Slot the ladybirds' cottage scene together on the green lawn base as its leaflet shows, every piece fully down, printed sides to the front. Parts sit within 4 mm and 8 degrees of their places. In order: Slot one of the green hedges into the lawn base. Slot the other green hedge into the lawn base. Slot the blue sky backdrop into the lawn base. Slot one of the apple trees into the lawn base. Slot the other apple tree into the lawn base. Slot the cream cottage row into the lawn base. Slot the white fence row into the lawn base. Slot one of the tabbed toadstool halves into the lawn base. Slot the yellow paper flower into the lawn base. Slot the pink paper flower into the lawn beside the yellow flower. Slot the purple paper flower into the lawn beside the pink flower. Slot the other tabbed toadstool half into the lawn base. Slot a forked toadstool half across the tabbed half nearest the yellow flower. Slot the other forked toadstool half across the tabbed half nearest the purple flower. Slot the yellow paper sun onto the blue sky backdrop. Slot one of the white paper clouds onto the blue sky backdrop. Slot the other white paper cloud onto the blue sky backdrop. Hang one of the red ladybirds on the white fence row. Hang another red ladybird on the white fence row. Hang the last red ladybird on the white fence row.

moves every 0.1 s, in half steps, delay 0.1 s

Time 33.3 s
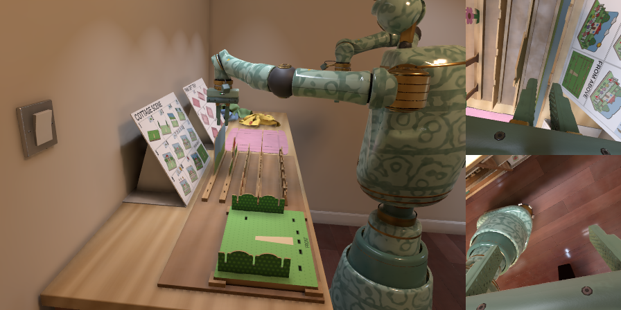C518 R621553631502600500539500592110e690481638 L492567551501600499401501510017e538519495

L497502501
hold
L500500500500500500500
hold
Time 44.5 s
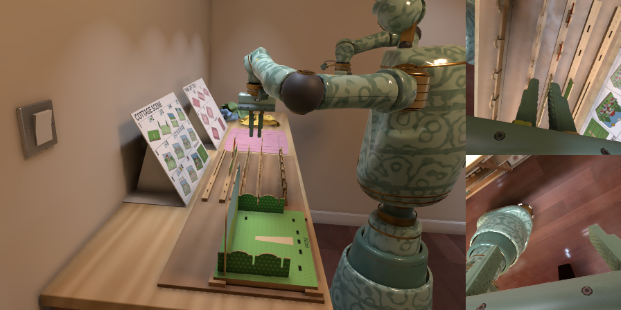C518 R621552631502600500539500592110e690481638 L521563505500600498400500510014e539518434

L519508597
L520510600
L519510597
L519510597e491510596
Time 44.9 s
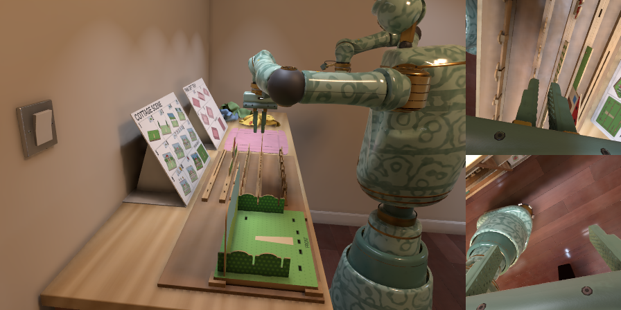C518 R621552631502600500539500592110e690481638 L525566527500600499400500510014e533517454

L518512595
L519514593
L516516579
L512518564
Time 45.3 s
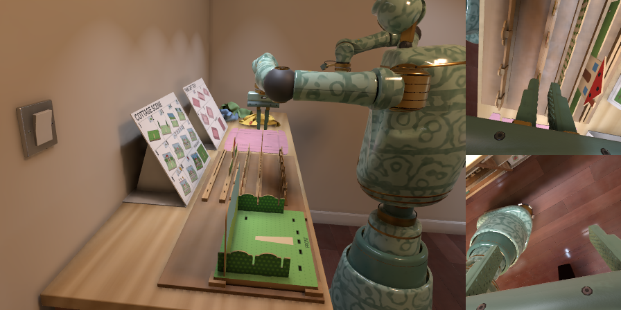C518 R621552631502600500539500592110e690481638 L529569547500600499401500510014e533519475

L507518540
L502516520
L499508506
hold
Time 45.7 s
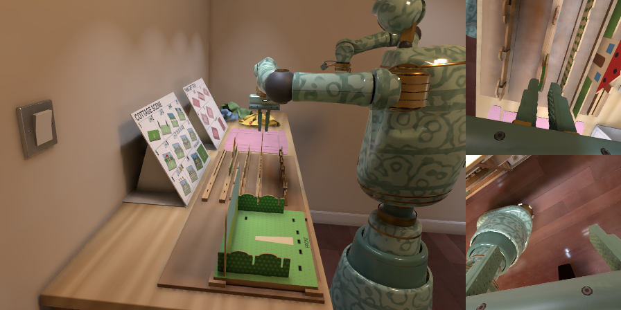C518 R621552631502600500539500592110e690481638 L531573555500600499401500510014e534521484

hold
L500500500
hold
L500506500
L500516500499500502500
